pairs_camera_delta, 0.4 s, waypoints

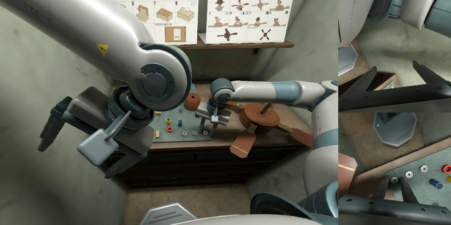R 185 102 624, 0 69 73, -88 -34 32, 40. L -189 101 267, -70 57 43, -71 -58 -39, 128. Base. Camera 553, 0 -68 -73

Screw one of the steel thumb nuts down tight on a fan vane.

R: rotation rx=+0.0 ry=+0.2 rz=+0.2 grip=-40 | L: position x=-1 y=+0 z=+0 | base forward=+0 left=+0 turn_left=+0.0
